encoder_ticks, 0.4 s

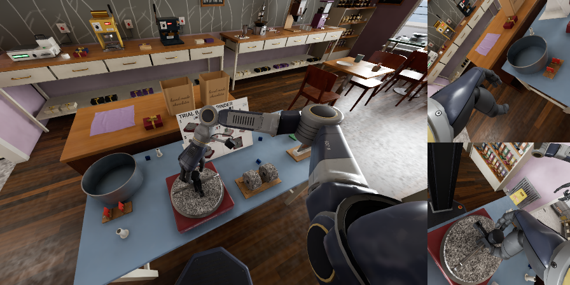R joints 25 87 -95 83 124 -72 -76, 406 -7 201, 0 0 -100, -60 80 0, 45, tips 15 16 124, 24 77 125, 6 77 125, -10 40 66, -21 39 60. L joints 95 76 -57 68 90 -90 -45, 372 601 284, -2 -1 -100, -97 25 2, 52, tips 15 -14 125, 24 -80 125, 6 -80 125, -10 -40 66, -22 -39 60. Torso joints 629. Base. Camera 111 -16 690, 67 -15 -73, -21 -98 0
2335,3042,962,2995,3460,1224,1183,45,15,16,124,24,77,125,6,77,125,-10,40,66,-21,39,60,3126,2910,1402,2822,3072,1028,1535,52,15,-14,125,24,-80,125,6,-80,125,-10,-40,66,-22,-39,60,629,0,0,2048

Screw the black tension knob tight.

2135,3043,967,2790,3448,907,749,45,15,16,124,24,77,125,6,77,125,-10,40,66,-21,39,60,3127,2910,1402,2825,3072,1029,1535,52,15,-14,125,24,-80,125,6,-81,125,-11,-40,66,-21,-38,60,630,0,0,2048
